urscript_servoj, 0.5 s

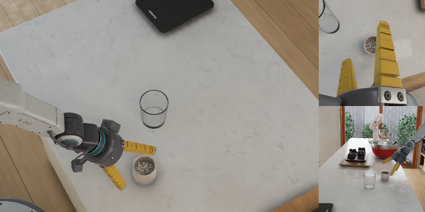R joints 23 24 119 3 -30, 514 -193 1004, 52 -22 -82, 4 -96 28, 101. Torso joints 502. Camera 267 -681 2196, 28 43 -86, 86 -51 2
servoj([0.4019, 0.4118, 2.0784, 0.0499, -0.5240])
rq_move(0)
set_torso([0.502])

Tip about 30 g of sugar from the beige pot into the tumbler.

servoj([0.4068, 0.4663, 2.0554, 0.0166, -0.5283])
rq_move(26)
